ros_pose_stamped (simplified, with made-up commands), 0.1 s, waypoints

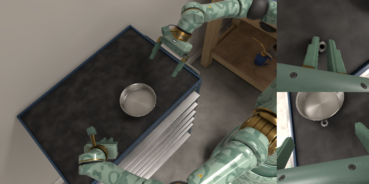R 501 223 129, 2 71 -71, 100 -2 0, 110. L 467 573 18, 40 -41 -82, -71 -71 0, 15. Camera 114 586 946, 40 -23 -89, -68 -72 -12
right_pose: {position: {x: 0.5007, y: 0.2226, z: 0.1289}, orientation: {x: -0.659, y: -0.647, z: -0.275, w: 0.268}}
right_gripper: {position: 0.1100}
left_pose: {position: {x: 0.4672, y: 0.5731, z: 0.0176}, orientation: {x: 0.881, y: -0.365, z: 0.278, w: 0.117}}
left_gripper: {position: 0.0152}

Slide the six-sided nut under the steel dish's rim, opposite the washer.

right_pose: {position: {x: 0.5009, y: 0.2223, z: 0.1283}, orientation: {x: -0.663, y: -0.644, z: -0.276, w: 0.264}}
left_pose: {position: {x: 0.4750, y: 0.5468, z: 0.0168}, orientation: {x: 0.858, y: -0.417, z: 0.270, w: 0.134}}
left_gripper: {position: 0.0000}
